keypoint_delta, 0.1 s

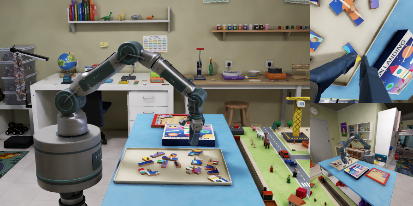R 180 610 1675, -5 96 28, -16 -29 94, 15. Base. Camera 1475, 0 24 97, 100 1 0

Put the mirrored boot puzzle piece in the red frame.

R503515491499501497495501497 B500500500
